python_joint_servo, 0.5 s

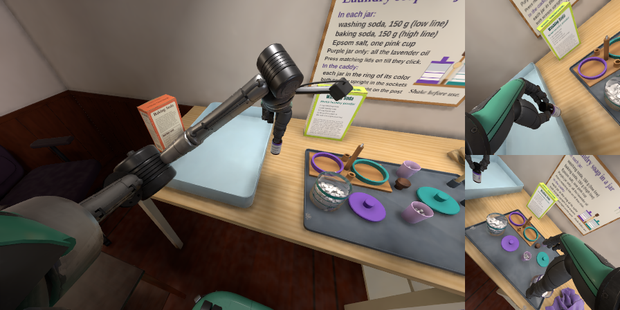R joints 11 64 36 122 81 -99 5, 398 -392 290, 0 0 -100, 97 26 0, 96, tips 16 -12 123, 21 106 124, 4 106 125, -13 107 122, -28 104 102. L joints 66 17 -47 106 29 -107 51, 529 28 214, -1 0 -100, -100 1 1, 14, tips 16 -31 124, 24 -60 125, 6 -60 125, -10 -43 56, -22 -42 51. Torso joints 242. Base. Head 18 37. Camera 138 27 498, 68 25 -69, 31 -95 -4
right.servo_j([0.190, 1.123, 0.628, 2.124, 1.413, -1.734, 0.086])
right.gripper.move(0.096)
right.move_thumb(0.016, -0.012, 0.123)
right.move_index(0.021, 0.106, 0.124)
right.move_middle(0.004, 0.106, 0.125)
right.move_ring(-0.013, 0.107, 0.122)
right.move_little(-0.028, 0.104, 0.102)
left.servo_j([1.148, 0.304, -0.816, 1.844, 0.514, -1.862, 0.894])
left.gripper.move(0.014)
left.move_thumb(0.016, -0.031, 0.124)
left.move_index(0.024, -0.060, 0.125)
left.move_middle(0.006, -0.060, 0.125)
left.move_ring(-0.010, -0.043, 0.056)
left.move_little(-0.022, -0.042, 0.051)
torso.move(0.242)
base.move(0.000, 0.000, 0.000)
head.move(0.313, 0.644)

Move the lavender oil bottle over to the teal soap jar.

right.servo_j([0.189, 1.121, 0.629, 2.122, 1.412, -1.734, 0.083])
right.move_thumb(0.015, -0.013, 0.123)
left.servo_j([1.150, 0.302, -0.818, 1.842, 0.513, -1.863, 0.894])
left.gripper.move(0.000)
left.move_thumb(0.017, -0.044, 0.121)
left.move_index(0.023, -0.053, 0.123)
left.move_middle(0.006, -0.055, 0.123)
left.move_ring(-0.010, -0.042, 0.056)
left.move_little(-0.021, -0.041, 0.051)
base.move(-0.021, -0.004, 0.001)
